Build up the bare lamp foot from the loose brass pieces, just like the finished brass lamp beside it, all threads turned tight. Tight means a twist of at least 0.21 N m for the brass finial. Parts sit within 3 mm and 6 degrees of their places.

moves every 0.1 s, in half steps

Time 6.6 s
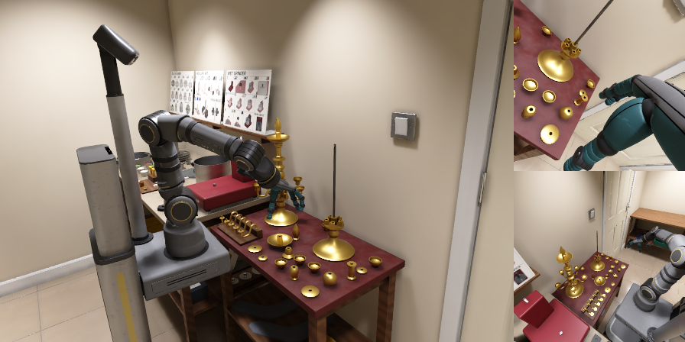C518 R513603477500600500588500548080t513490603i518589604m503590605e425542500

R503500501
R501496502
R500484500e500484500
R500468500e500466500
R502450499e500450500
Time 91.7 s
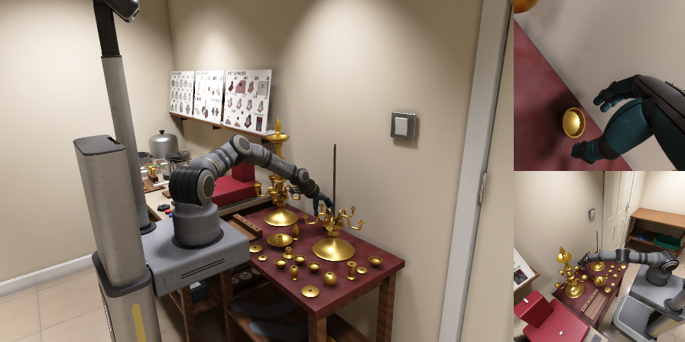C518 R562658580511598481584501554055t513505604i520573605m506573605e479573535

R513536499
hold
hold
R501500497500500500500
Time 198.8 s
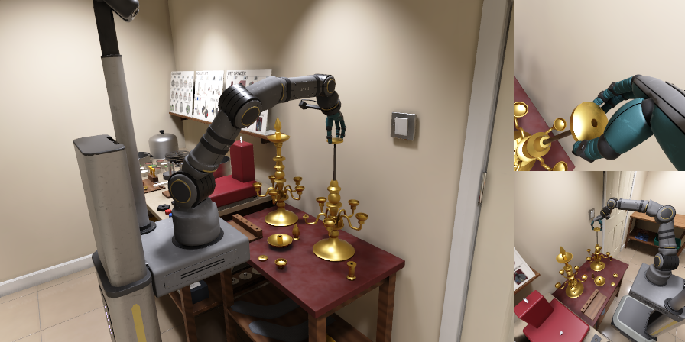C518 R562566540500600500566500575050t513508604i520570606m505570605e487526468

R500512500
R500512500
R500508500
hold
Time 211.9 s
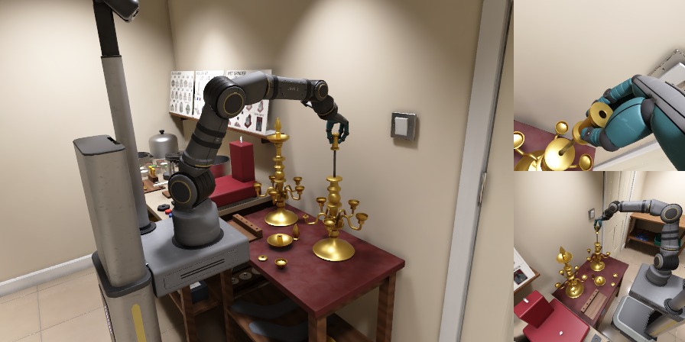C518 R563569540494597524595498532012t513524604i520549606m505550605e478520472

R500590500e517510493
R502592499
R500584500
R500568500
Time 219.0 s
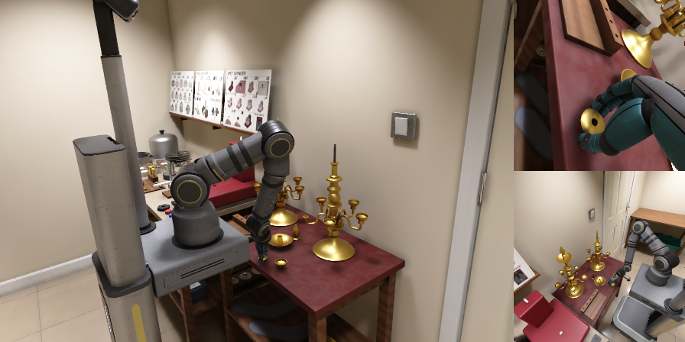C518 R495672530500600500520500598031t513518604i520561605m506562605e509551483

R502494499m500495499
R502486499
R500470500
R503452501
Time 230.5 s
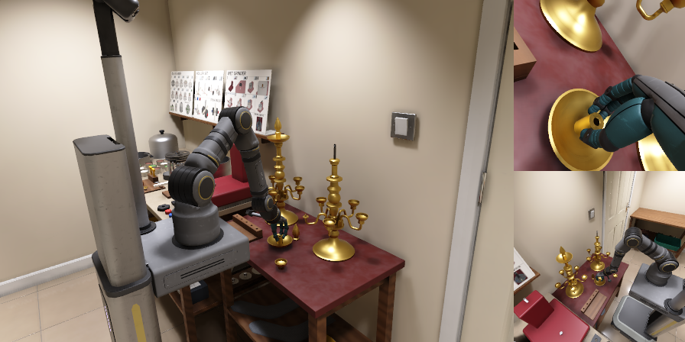C518 R513666555500600500566500575017t513523605i520553605m505553606e480544523

Rt500499500i500499500m500499500
Rt500505498i499498499m500498498
Rt501512496i499495498m500495497
R499496498t501516495i499493498m500493497
R500480500i499493498
R502460499m499492497
R506430499i499492498
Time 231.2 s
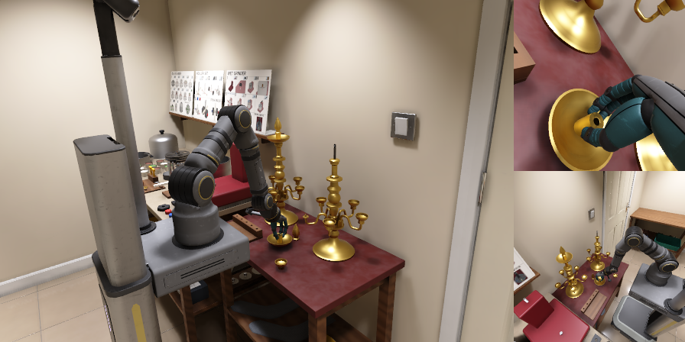C518 R512664555500600500566500575015t513525604i520553605m505553605e479542522

R513402495
R524382493i499493498
R535372489
R545368485
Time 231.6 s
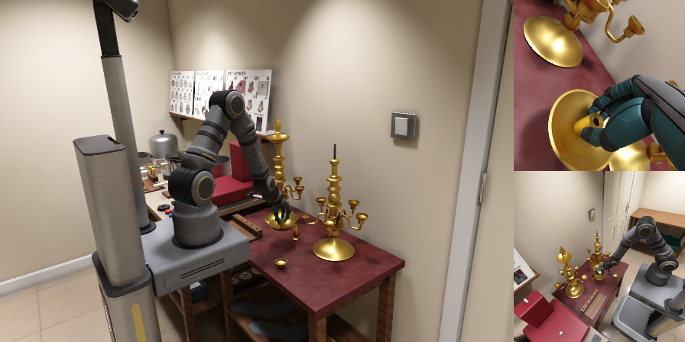C518 R516645554500600500566500575014t513525604i520552605m505553605e475528509

R549368485
R547378484
R543392486
R541400487
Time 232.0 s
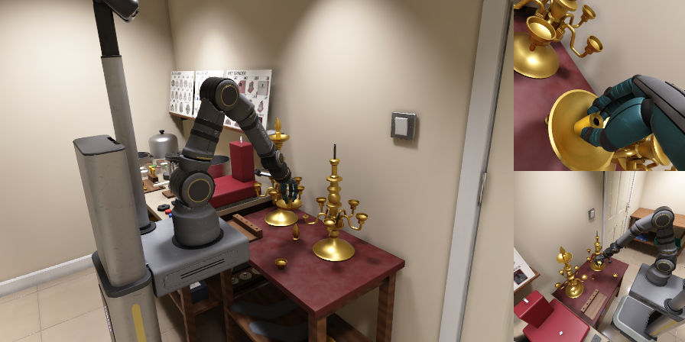C518 R523624552500600500566500575014t513525604i520552605m505553605e473519491

R544392488e493486425
R548378486
R548368486
R549364485
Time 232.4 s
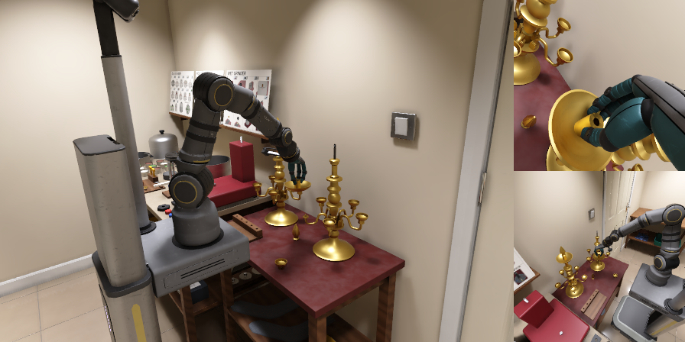C518 R531603549500600500566500575014t513525604i520552605m505553605e469516479

R552364486
R554364485
R556364486
R560366484
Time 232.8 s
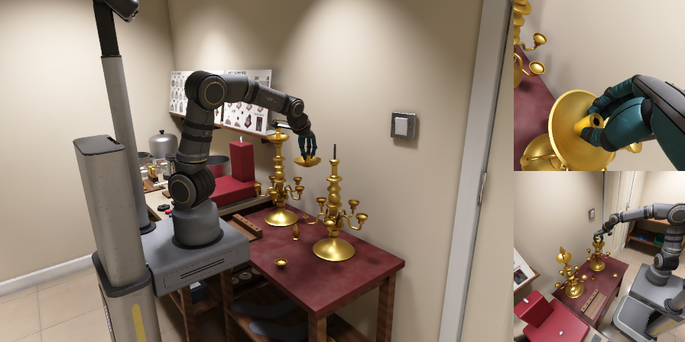C518 R541579546500600500566500575014t513525604i520552605m505553605e466515477

R569374479
R578384475
R588412472
R590446471
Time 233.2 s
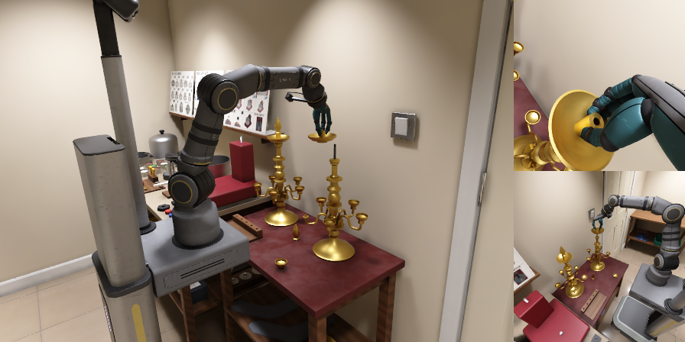C518 R554558542500600500566500575014t513525604i520552605m505553605e476519475

R567492480
R535520489
R510524497
R500512500
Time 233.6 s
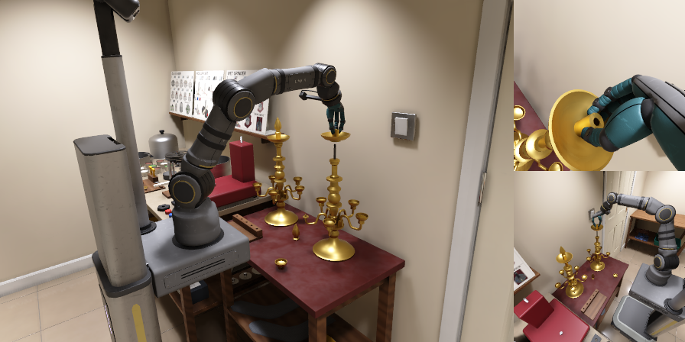C518 R562560540499600500566500575014t513525604i520552605m505553605e483522475

hold
hold
hold
R499500498503500498500
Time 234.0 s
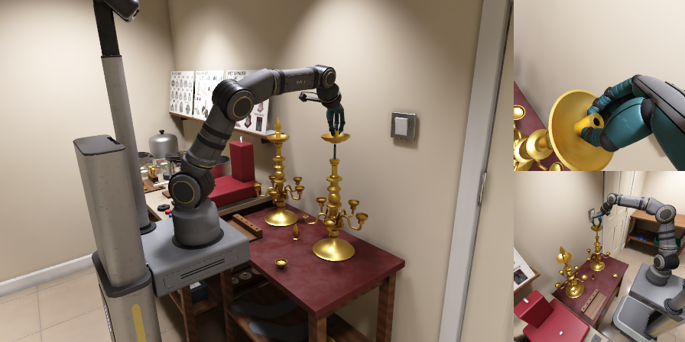C518 R562560540500600500566500575014t513525604i520552605m505553605e483522474

R496502498508500498500
R496504498
R499504498
R500506500
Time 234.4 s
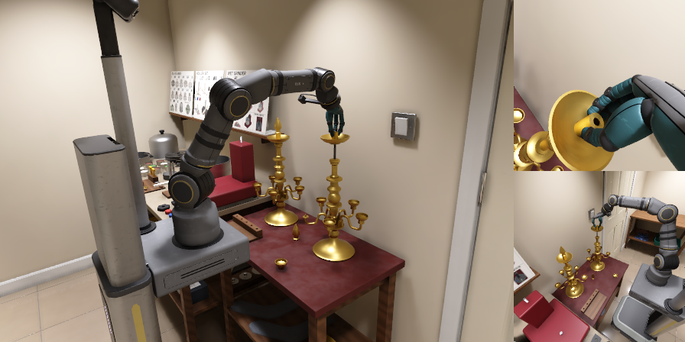C518 R562561540501600504566496575014t513525604i520552605m505553605e481522473

R500508500
R500506500
hold
hold
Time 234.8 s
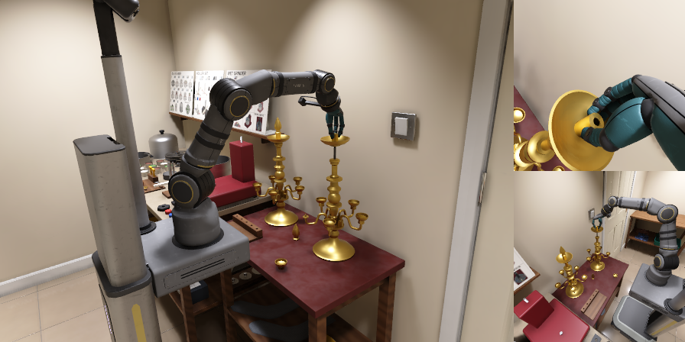C518 R562563540501600504566497575014t513525604i520552605m505553605e481522473

hold
R499512498
R499528498t500514496i498493497m501493497
R499546498
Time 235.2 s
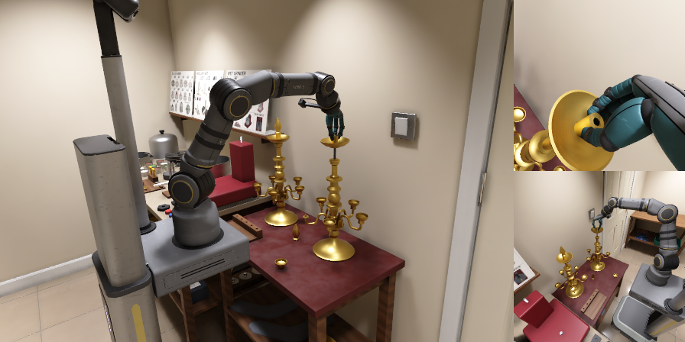C518 R562565540501600504566497575014t513525604i520552605m505553605e481522473

R500552500
R502546499
R501532497
R499516498
